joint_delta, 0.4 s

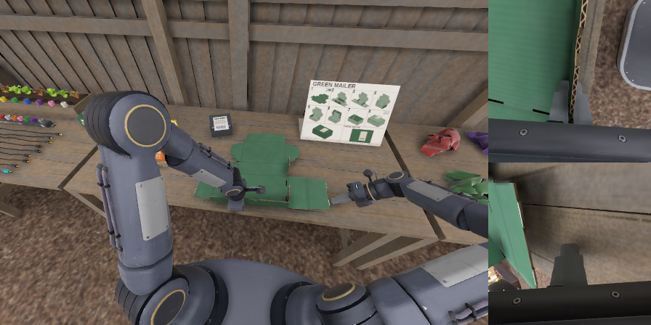R joints 57 51 37 85 -7 63 -25, 458 -310 22, 0 70 -71, -1 -71 -70, 0. L joints -24 37 -4 125 -54 18 -20, 391 67 36, 21 -10 -97, -98 -1 -21, 2. Torso joints 491. Base. Head 8 50. Camera 49 9 701, 64 9 -77, 14 -99 0

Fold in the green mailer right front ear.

R476487501565510433531500 L510500507499506500493498 E500500
